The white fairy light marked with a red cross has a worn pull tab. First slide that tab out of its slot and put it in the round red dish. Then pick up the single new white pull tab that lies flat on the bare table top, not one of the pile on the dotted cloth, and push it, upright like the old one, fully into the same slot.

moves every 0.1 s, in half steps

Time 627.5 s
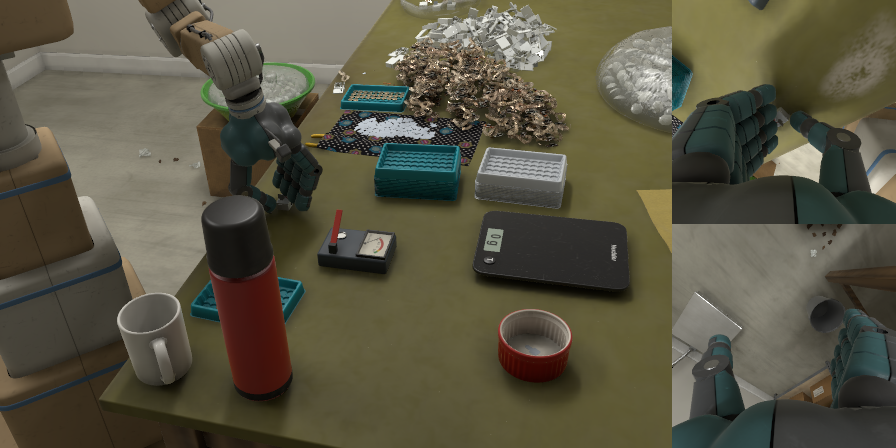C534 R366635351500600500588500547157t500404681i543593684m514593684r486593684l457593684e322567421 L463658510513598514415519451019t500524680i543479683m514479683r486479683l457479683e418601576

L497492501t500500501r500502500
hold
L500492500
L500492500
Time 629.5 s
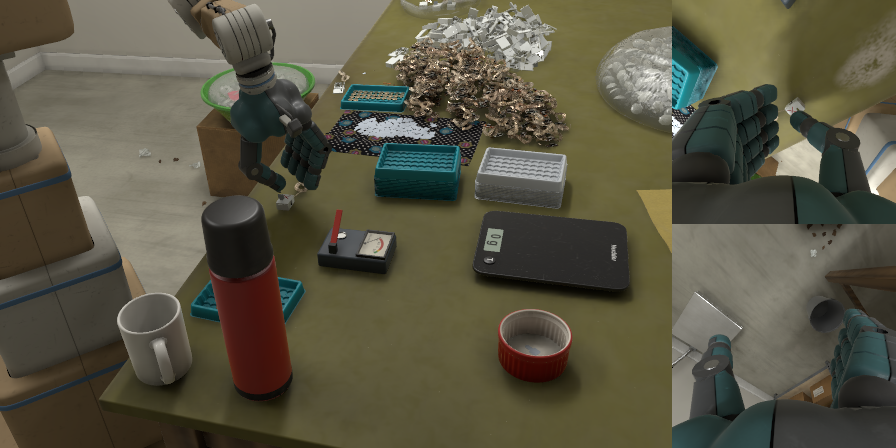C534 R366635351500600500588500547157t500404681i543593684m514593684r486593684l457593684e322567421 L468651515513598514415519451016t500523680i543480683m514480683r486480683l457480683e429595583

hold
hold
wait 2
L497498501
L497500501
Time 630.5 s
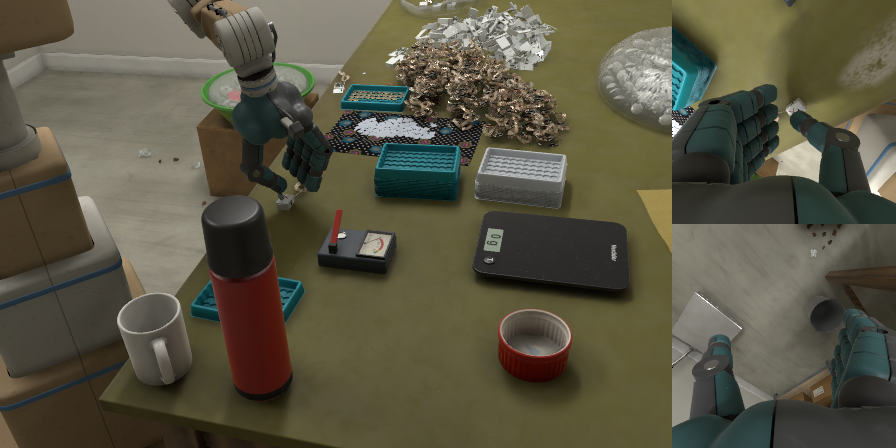C534 R366635351500600500588500547157t500404681i543593684m514593684r486593684l457593684e322567421 L469652515513598514415519451016t500523680i543480683m514480683r486480683l457480683e428595583

hold
L497498501
L497498501
L497500501
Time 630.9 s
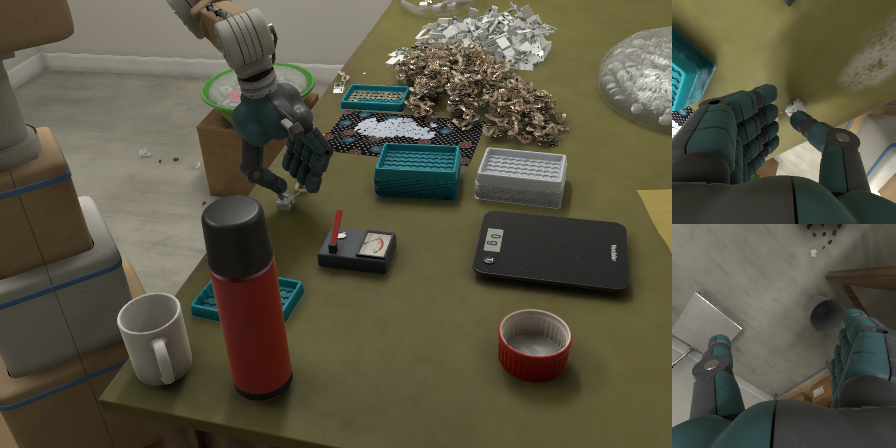C534 R366635351500600500588500547157t500404681i543593684m514593684r486593684l457593684e322567421 L468652515513598514415519451016t500523680i543480683m514480683r486480683l457480683e428595583

hold
L499498502
L498498504
hold
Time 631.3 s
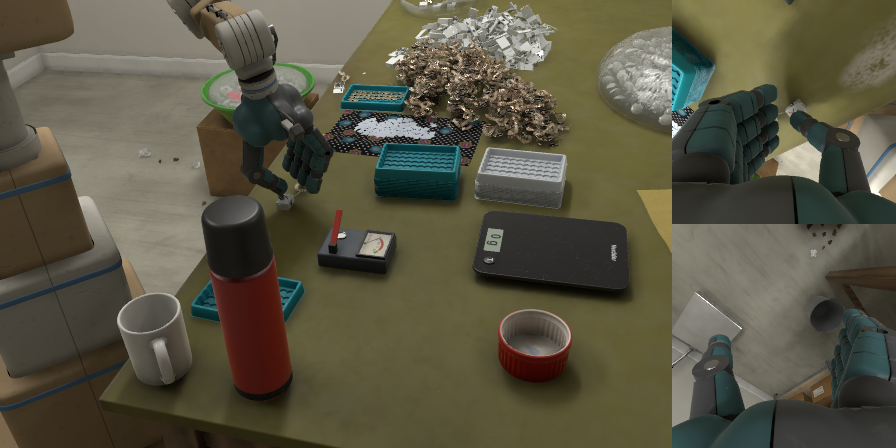C534 R366635351500600500588500547157t500404681i543593684m514593684r486593684l457593684e322567421 L468653516513598514415519451016t500523680i543480683m514480683r486480683l457480683e428595583

L497498501
hold
L499498502
L499500502
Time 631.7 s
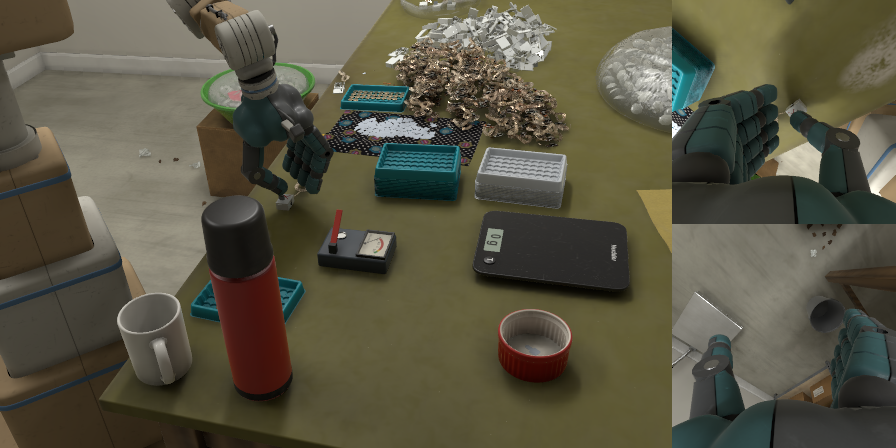C534 R366635351500600500588500547157t500404681i543593684m514593684r486593684l457593684e322567421 L469653516513598514415519451016t500523680i543480683m514480683r486480683l457480683e428595583

hold
hold
hold
L497500501
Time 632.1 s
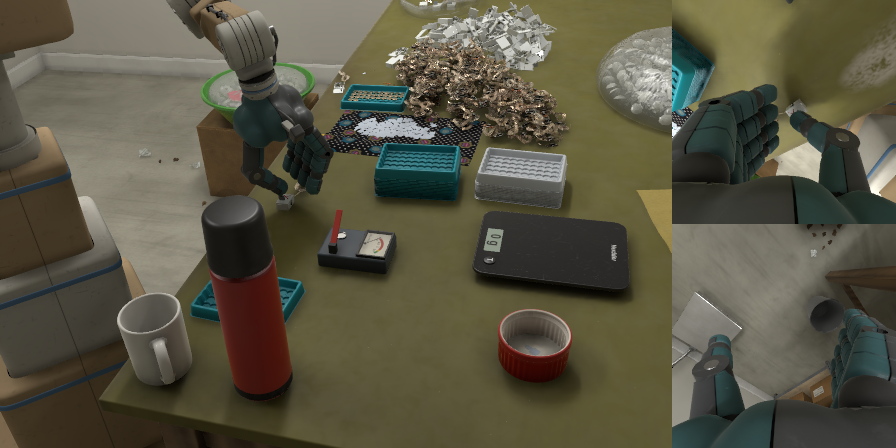C534 R366635351500600500588500547157t500404681i543593684m514593684r486593684l457593684e322567421 L469653516513598514415519451016t500523680i543480683m514480683r486480683l457480683e428595583

hold
hold
L499502502
hold
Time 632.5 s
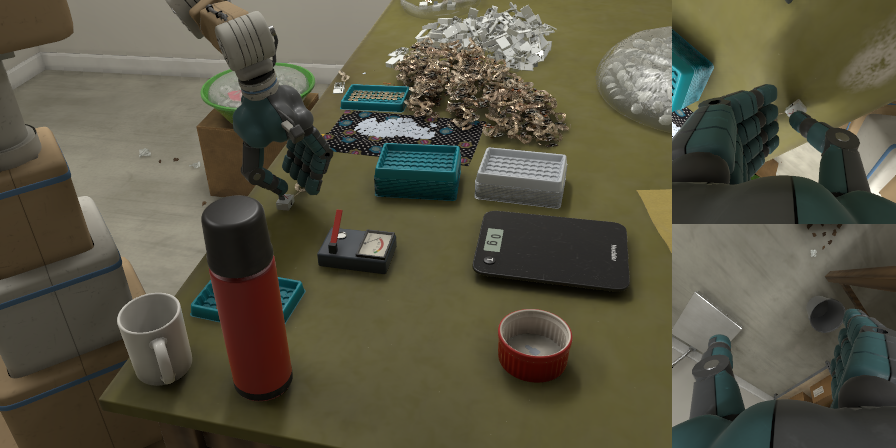C534 R366635351500600500588500547157t500404681i543593684m514593684r486593684l457593684e322567421 L468654516513598514415518451015t500522680i543480683m514480683r486480683l457480683e428595583

L497496501
L499496502
hold
hold
hold
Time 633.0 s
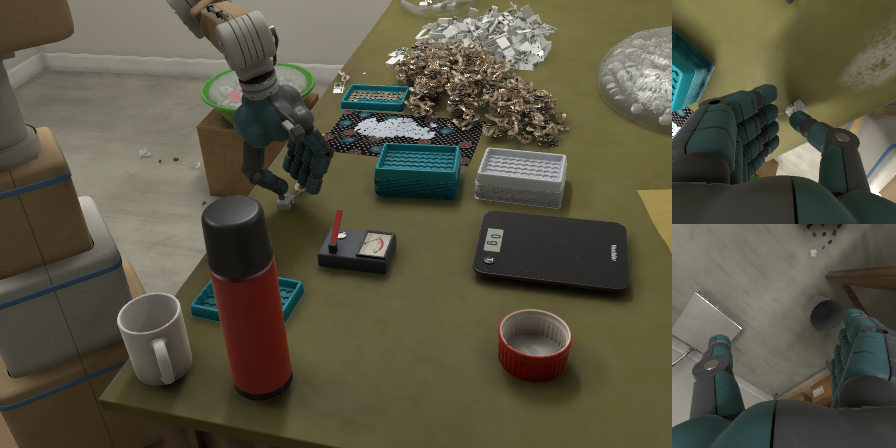C534 R366635351500600500588500547157t500404681i543593684m514593684r486593684l457593684e322567421 L469653516513598514415519451016t500522680i543480683m514480683r486480683l457480683e428595583

hold
L497486501
L499472502t500504500i500497500m500497500r500497500l500497500
L500456504497500501500t500509500i500491500m500491500r500491500l500491500
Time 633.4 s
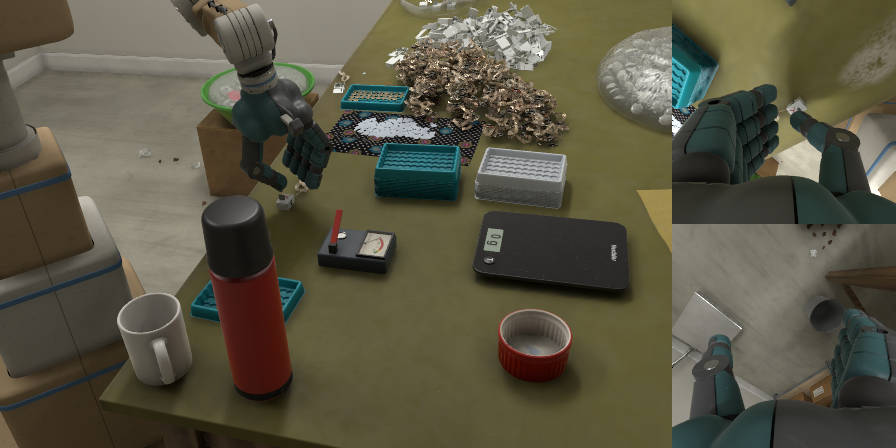C534 R366635351500600500588500547157t500404681i543593684m514593684r486593684l457593684e322567421 L469650516513598514415518450019t500524680i543479683m514479683r486479683l457479683e429594584

L501444507495502507500t500512500i500489500m500489500r500489500l500489500
L504434511491504511500
L506428516487504514500
L504428517487502516500
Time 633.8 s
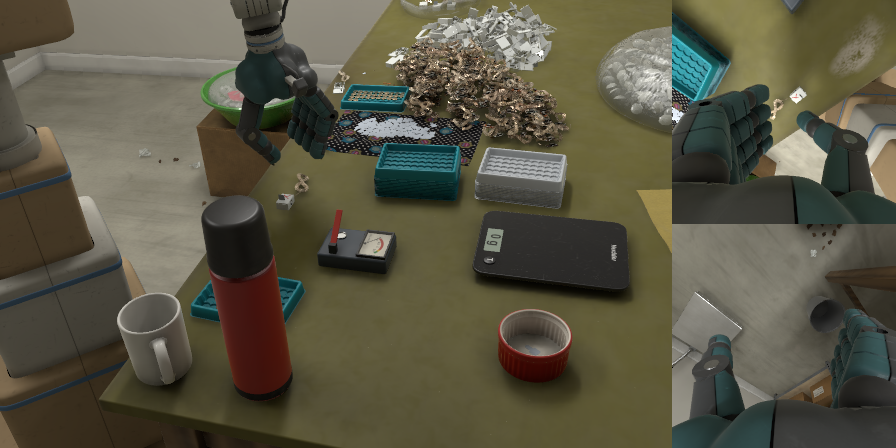C534 R366635351500600500588500547157t500404681i543593684m514593684r486593684l457593684e322567421 L470636518506600506413508452038t500533680i543469683m514469683r486469683l457469683e447578594

L502434516487502516500
L502440516487504514500
L502452512491502511500
L499464508494500508500
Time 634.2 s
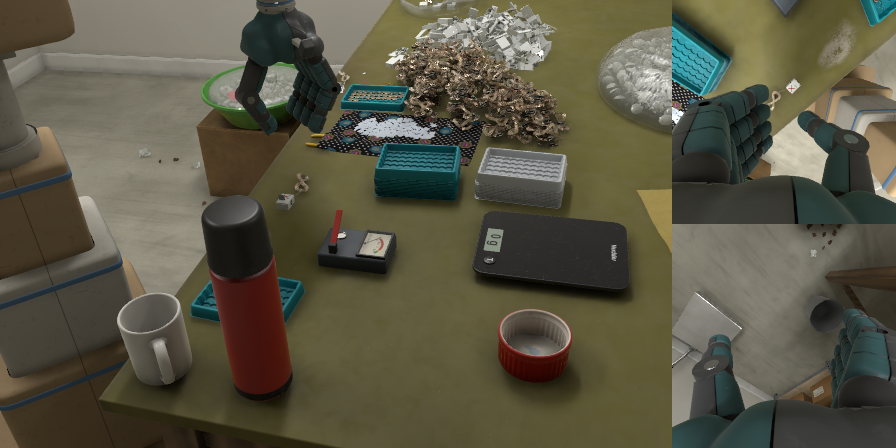C534 R366635351500600500588500547157t500404681i543593684m514593684r486593684l457593684e322567421 L470625520497600499412497453039t500535680i543469683m514469683r486469683l457469683e465543602

L498480504496500505500
L498490504
hold
hold
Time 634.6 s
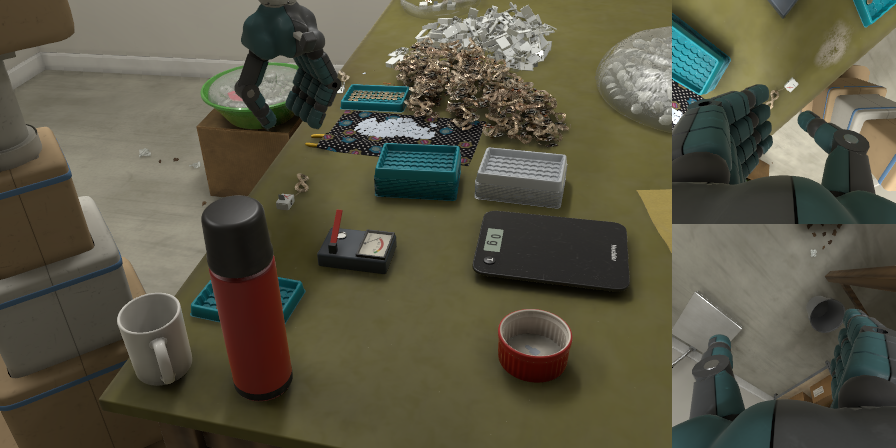C534 R366635351500600500588500547157t500404681i543593684m514593684r486593684l457593684e322567421 L470624521496600497412495453040t500535680i543469683m514469683r486469683l457469683e468534602

hold
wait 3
L498494504
hold
hold
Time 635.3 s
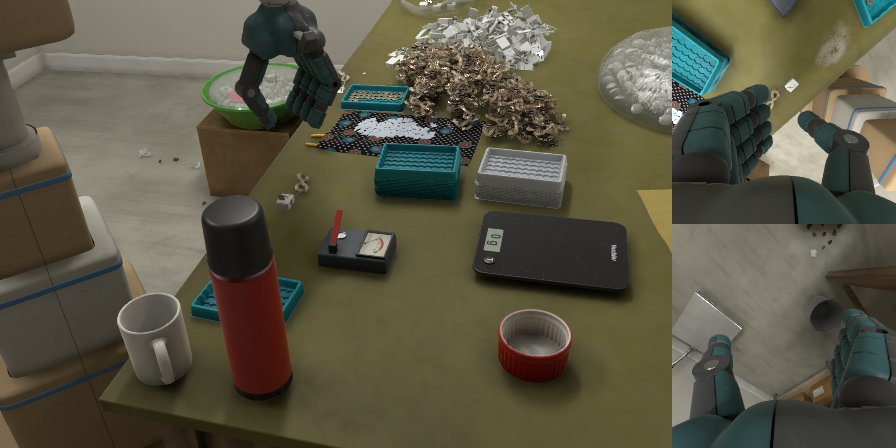C534 R366635351500600500588500547157t500404681i543593684m514593684r486593684l457593684e322567421 L470623521496600497412495453040t500535680i543469683m514469683r486469683l457469683e468533602

hold
hold
hold
hold
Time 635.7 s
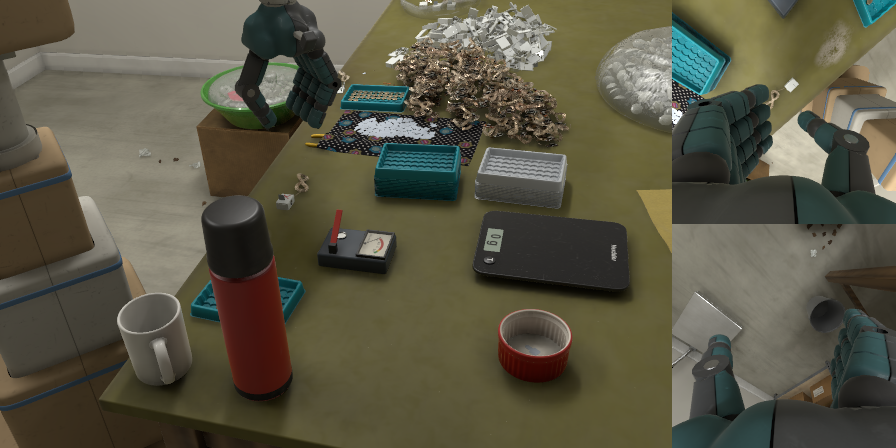C534 R366635351500600500588500547157t500404681i543593684m514593684r486593684l457593684e322567421 L470623521496600497412495453040t500535680i543469683m514469683r486469683l457469683e468533602

hold
hold
hold
hold
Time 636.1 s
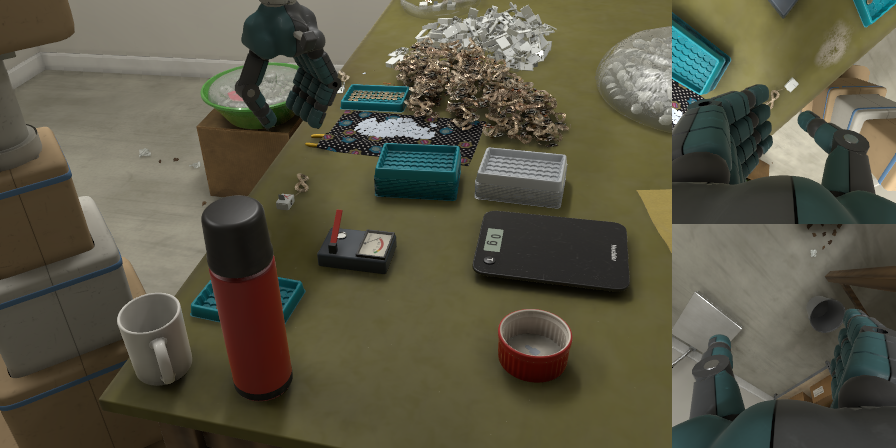C534 R366635351500600500588500547157t500404681i543593684m514593684r486593684l457593684e322567421 L470624521496600497412495453040t500535680i543469683m514469683r486469683l457469683e468533602

done
